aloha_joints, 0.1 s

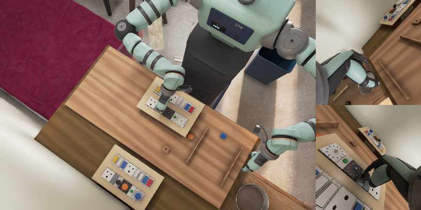R joints 72 41 -66 113 73 -108 117, 495 -57 91, 1 1 -100, 100 0 1, 7, tips 10 25 104, 16 51 105, 6 38 58. L joints 69 93 -63 114 88 -64 65, 512 351 169, 0 0 -100, -100 1 0, 36, tips 13 -6 104, 13 -73 105, 5 -37 63. Torso joints 253. Base. Camera 708 57 1107, -20 -13 -97, -55 83 0
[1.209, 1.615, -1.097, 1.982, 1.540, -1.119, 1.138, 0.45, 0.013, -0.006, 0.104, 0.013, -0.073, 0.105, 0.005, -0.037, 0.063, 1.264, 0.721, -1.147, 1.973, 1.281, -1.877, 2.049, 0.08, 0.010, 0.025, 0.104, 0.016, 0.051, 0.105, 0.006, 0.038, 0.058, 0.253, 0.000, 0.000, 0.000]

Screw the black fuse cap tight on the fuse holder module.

[1.209, 1.616, -1.097, 1.984, 1.540, -1.119, 1.139, 0.45, 0.013, -0.006, 0.104, 0.013, -0.073, 0.105, 0.005, -0.036, 0.063, 1.264, 0.722, -1.148, 1.974, 1.281, -1.879, 2.050, 0.00, 0.016, 0.038, 0.100, 0.015, 0.040, 0.101, 0.006, 0.038, 0.057, 0.253, 0.000, 0.000, 0.000]
